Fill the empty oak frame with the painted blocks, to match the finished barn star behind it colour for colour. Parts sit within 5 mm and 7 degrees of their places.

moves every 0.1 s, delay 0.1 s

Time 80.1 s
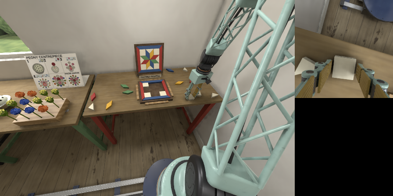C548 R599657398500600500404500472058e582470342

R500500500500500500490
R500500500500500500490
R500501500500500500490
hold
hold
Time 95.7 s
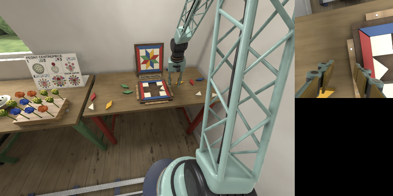C548 R567646419511599502403511520051e557469345

R563500490502521501500
R562500490501521501500
R563500490501521501500
R562500491501521501500
R563500490500521501500
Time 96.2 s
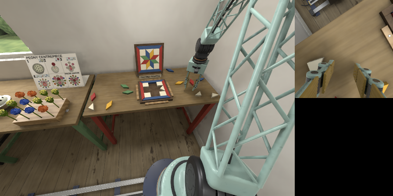C548 R601646414506600501418504557051e578469342

R563500490500521501500
R563501490500521500500
R562503490500521500500
R560507491500520500500
R552511492500518500500
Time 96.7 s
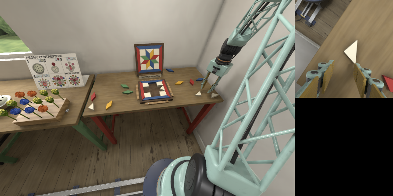C548 R635646408501600501446500584051e599472339

R541512494499514500500
R526511496499509499500
R513509498500504498500
hold
hold
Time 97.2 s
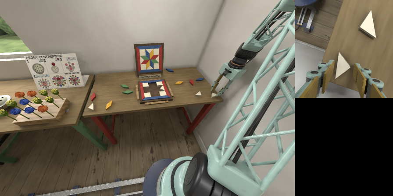C548 R654651405498600500467499594051e613478340

R499500501
hold
hold
hold
R500505500
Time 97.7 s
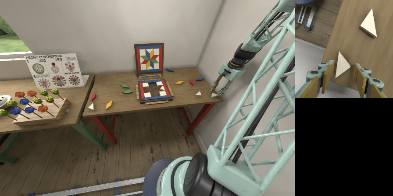C548 R654652406500600500466500594051e612478340

R500509500
R501511500
R500510500
R500507500
hold
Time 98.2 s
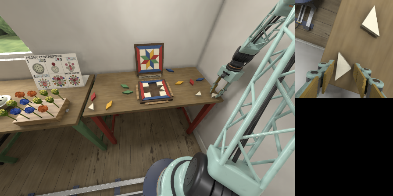C548 R654657406500600500466500594051e613480342

hold
R500500500500500500460
R500500500500500500460
R500500500500500500460
R500500500500500500460
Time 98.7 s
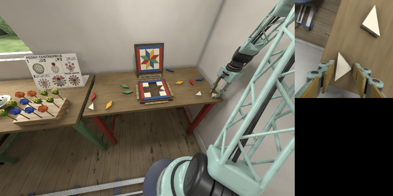C548 R654657406500600500466500594045e614481343

R500500500500500500462
hold
hold
hold
R500494500
R500487500
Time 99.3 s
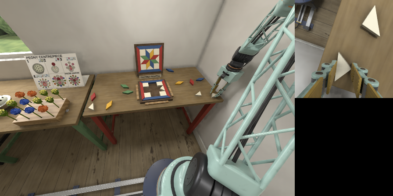C548 R654657406500600500466500594037e614481343

R498480500
R495477500
R483479500499501500500
R470484500498502500500
R454492500497502500500
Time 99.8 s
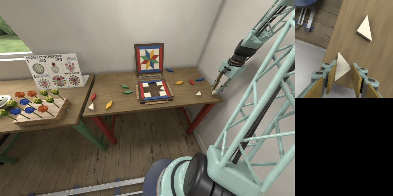C548 R649646405500600500467500595037e609475338

R442497499497502500500
R436501499497502500500
R434500500497503501500
R434500500497503502500
R435500499497503502500
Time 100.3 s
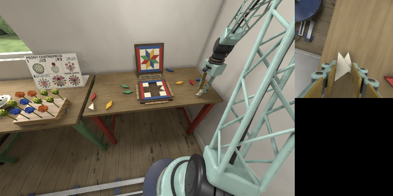C548 R617645405503600496472505596037e590469339

R434500498497503502500
R434500499497503503500
R434501499497503503500
R434500500497503503500
R434500500498503502500
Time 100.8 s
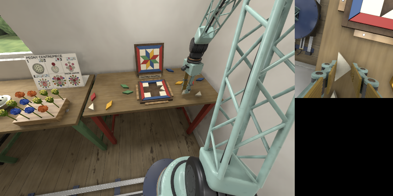C548 R581645405504600491478510597037e570467341

R434500500498503502500
R434501499497503502500
R434501500497503502500
R434502500497503503500
R436503500497503503500
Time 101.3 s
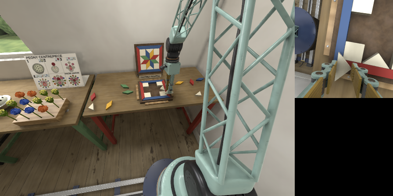C548 R546645404505599487483514598037e550468343

R445506500498502503500
R455507500498502502500
R472506500
R486505500
R496502500500501503500
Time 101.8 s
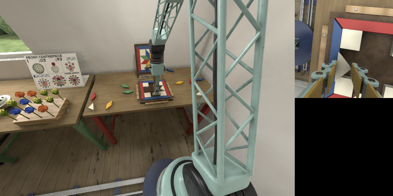C548 R523647404505598483486517598037e535471346

hold
hold
R501501501
R501504501
R501508500
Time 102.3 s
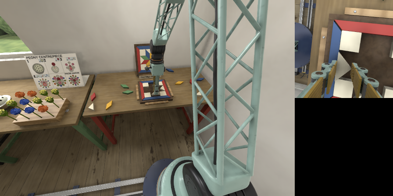C548 R522648404502599483487517598037e535472347

R500511500
R500511500
R500509499
R500506499
R500503500
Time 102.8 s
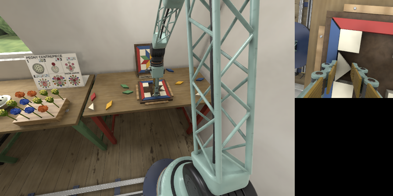C548 R522653404502599483487517598037e535474350

hold
R500500500500500500510
R500500500500500500506
hold
hold
hold
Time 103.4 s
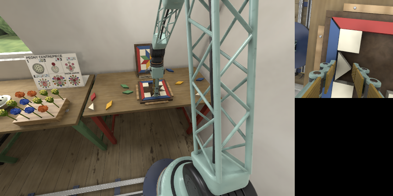C548 R522654404502599483487517598043e535475350

R501500497
R501500495
R500500495
hold
hold
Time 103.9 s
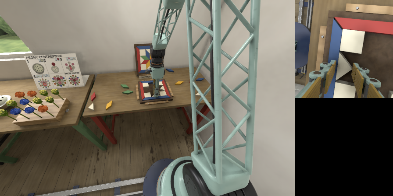C548 R522654402502599484487517598043e535474350

hold
R500500500
R500499501
R500495501
R501489501500500500508
R504483500
R511482499501498500500
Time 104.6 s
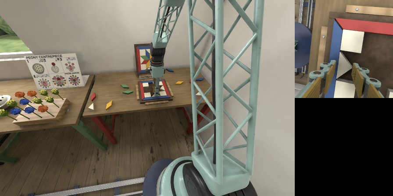C548 R523650403502599484487517598043e535473348

R525487499501496501500
R540493501501494501500
R556498503502492501500
R566499502503490501500
R571500503503489501500
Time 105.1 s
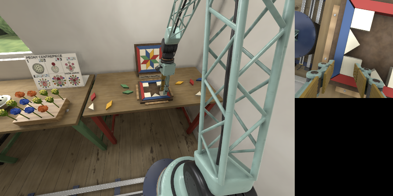C548 R543646403501599487476513596051e546468343

R571501503503489501500
R571501503503489500500
R570500502504489499500
R570500503504489498500
R571500502504489498500
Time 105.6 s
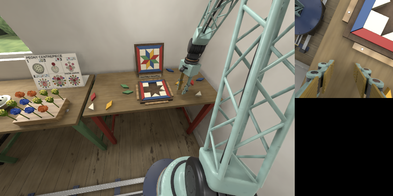C548 R581646405498600493456505590051e568467341

R571504503503489498500
R569507503503489498500
R559511503503491497500
R547512502503493497500
R529511502502496497500
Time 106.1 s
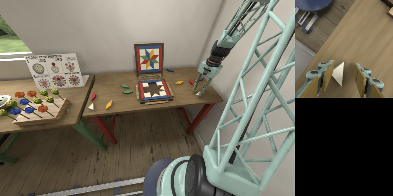C548 R616649406497600499440499580051e589470340

R516509501501498497500
R505504500
hold
hold
hold
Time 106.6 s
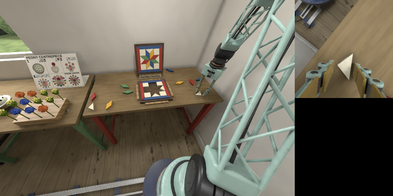C548 R622652406499600500437500578051e595472342

R500505501
R500510501
R500512501
R500510500
R500506500
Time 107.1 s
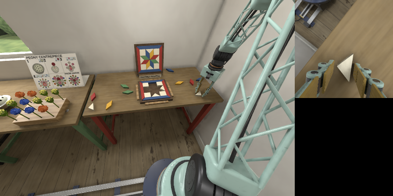C548 R622656406500600500437500578051e595474344

hold
R500500500
R500500500500500500460
R500500500500500500460
R500500500500500500460
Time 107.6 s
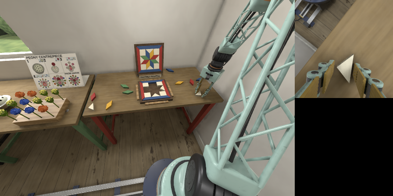C548 R622657406500600500437500578045e595475345

R500500500500500500462
hold
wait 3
R500494500
R500487500
R498480500
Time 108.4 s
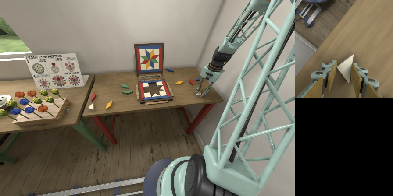C548 R622656406500600500437500578037e595475344

R494477501500498500500
R483479502499495501500
R470484503499493502500
R454493505499489502500
R441497506500485503500
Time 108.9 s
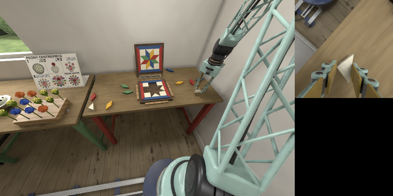C548 R615645407499600500433500574037e589469338

R435500508500484504500
R434500507500484505500
R433501507500484506500
R432501506501483506500
R433501507501483506500
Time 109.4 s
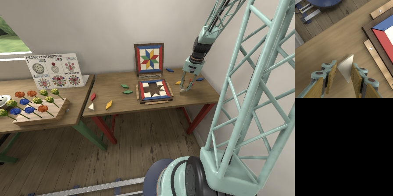C548 R581644411497600499414498551037e571467340

R433500507501484506500
R433500508501484506500
R434500507501484506500
R433501507502484506500
R433501507502483506500
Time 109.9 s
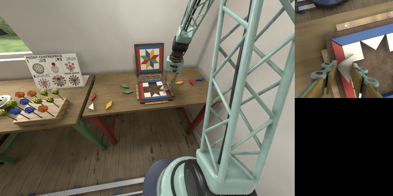C548 R545644415492600498403492523037e553468343

R434502507502484506500
R436503507502485506500
R444505506502487506500
R455506505502489506500
R472506504501493505500
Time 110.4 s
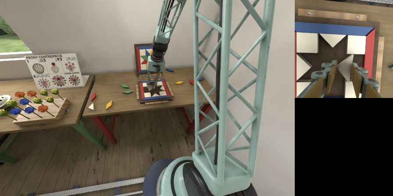C548 R511646418487599498401487494037e537471346

R487504503501497503500
R496502501
R499501500
R500501500500500501500
hold
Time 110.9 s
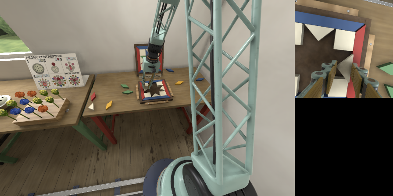C548 R503648419483599498402483487037e533473348

hold
R500501500
R500504500
R500508500
R500511500
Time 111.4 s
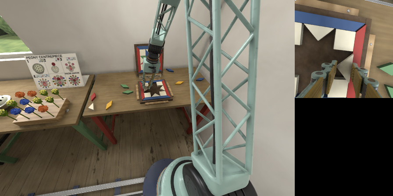C548 R503649419483598498402483487037e533473349

R500511500
R500509500
R500506500
R500503500
hold
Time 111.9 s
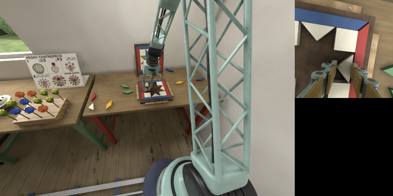C548 R503654419483598498402483487037e533476352

R500500500500500499510
R500501500500500499506
hold
hold
R499500499
R497500499
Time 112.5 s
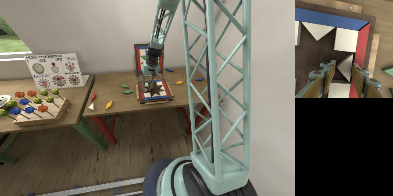C548 R503654419484599498402483487043e532476352

R495500499
R496500500
R498500500
R499500500
hold
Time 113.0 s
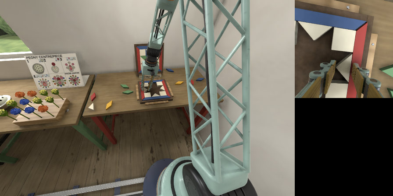C548 R501654419484599498402484487043e531476352

hold
R501500500
R502499500
R501494500
R500488500500500500508
R496483498500499500500
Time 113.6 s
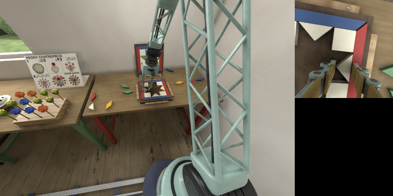C548 R501653419484599498402483487043e532476351

R490482496
R477487491500499499500
R465493485500498498500
R452498480501496498500
R445499476501496498500
